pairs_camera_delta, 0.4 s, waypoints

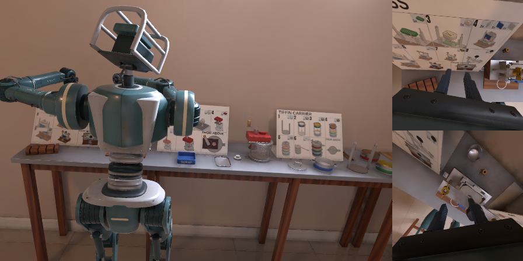R -426 -84 1513, -7 94 34, 63 -22 74, 50. L -661 -128 1493, -3 76 65, 99 13 -11, 30. Base. Camera 690, 8 -93 -35

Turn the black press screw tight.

R: position x=+38 y=+3 z=+5 rotation rx=+0.2 ry=+0.2 rz=+0.0 grip=+1 | L: position x=+1 y=+0 z=+0 | base forward=+0 left=+0 turn_left=+0.0
